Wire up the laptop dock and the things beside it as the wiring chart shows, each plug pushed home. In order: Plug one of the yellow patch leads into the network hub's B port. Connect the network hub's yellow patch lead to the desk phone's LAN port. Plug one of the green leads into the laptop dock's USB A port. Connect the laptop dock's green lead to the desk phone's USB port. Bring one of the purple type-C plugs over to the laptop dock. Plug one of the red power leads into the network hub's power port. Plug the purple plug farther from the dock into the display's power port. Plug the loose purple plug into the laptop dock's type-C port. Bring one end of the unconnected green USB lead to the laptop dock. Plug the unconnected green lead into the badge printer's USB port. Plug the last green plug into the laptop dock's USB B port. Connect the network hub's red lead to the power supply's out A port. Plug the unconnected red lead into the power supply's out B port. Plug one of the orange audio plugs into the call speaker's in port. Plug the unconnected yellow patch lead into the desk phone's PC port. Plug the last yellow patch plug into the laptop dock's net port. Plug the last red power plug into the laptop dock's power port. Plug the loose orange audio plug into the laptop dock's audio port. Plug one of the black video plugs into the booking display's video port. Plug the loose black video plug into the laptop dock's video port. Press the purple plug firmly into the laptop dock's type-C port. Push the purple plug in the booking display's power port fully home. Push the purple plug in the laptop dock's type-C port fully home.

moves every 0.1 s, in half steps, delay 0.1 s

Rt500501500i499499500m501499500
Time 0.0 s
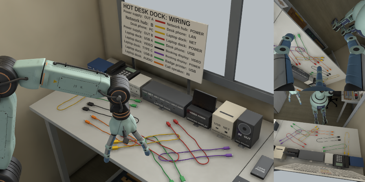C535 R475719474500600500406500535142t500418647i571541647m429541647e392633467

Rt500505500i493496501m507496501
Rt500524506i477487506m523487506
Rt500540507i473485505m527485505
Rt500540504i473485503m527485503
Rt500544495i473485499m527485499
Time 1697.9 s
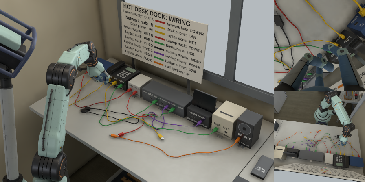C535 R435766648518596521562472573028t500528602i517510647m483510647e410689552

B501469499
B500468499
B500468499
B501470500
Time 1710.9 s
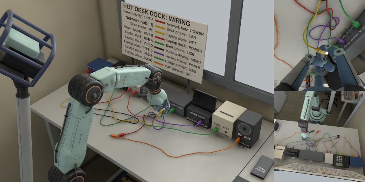C535 R510768582514598518561478576021t500529602i512504647m487504648e440683515

R486500513500472500500
R486500513500472500500
R487500514500472500500
R487502514500474500500
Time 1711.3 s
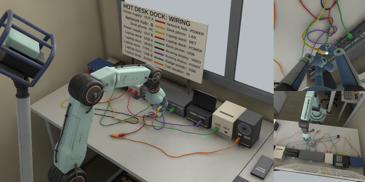C535 R507767585510597520543478587021t500529602i512504647m487504648e440683516

R488502512500474500500
R490500511500474500500
R489500513501476502500
R488500512501478502500
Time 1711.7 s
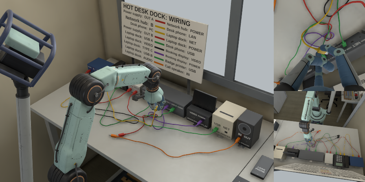C535 R505768588505597522524478594020t500528602i512504647m487504648e441684517

R490500511500480500500
R490500511500480500500
R490502511500480500500
R492502509500482500500
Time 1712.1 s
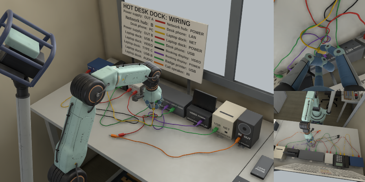C535 R502768591501597522508478597021t500529602i512504647m487504648e442684518

R493500508500484500500
R496500505500490500500
hold
hold
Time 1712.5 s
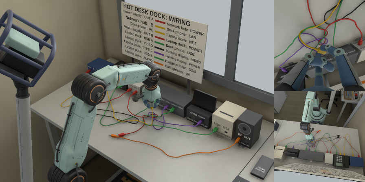C535 R500768593499597522497478597020t500529602i512504647m487504648e442685519

hold
hold
R491500505500494500500
R483500510500488500500
R477500516500482500500
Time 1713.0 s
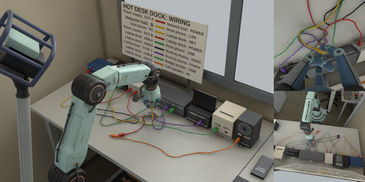C535 R500768593498597522495477597021t500529602i512504647m487504648e442685519

R475500517500480500500
R472502519500478500500
R470502520500476500500
R469502523500474500500
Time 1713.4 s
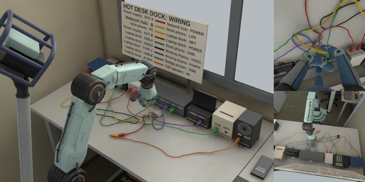C535 R494768597495597522481478596021t500529602i512504647m487504648e442685520

R467502524500474500500
R463502524500476500500
R461504525500478500500
R462506527501480502500
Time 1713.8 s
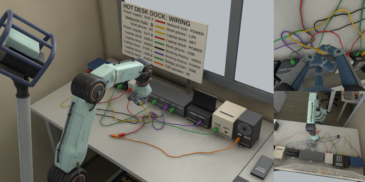C535 R487769602492598520463478590020t500528602i512504647m487504648e441686522

R462506527501482502500
R464506526500486500500
R462506527500488500500
R462508527500488500500
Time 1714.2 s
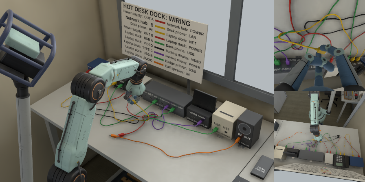C535 R478770607489598519451478584020t500529602i512504647m487504648e441687525

R465508523501490502500
R466508522501492502500
R470506520502492499500
R472506519502492499500
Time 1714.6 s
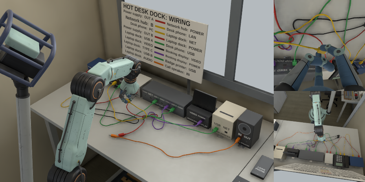C535 R471772613487597518445478580020t500528602i512503647m487504648e440688528

R477504516500494500500
R487502510
hold
hold
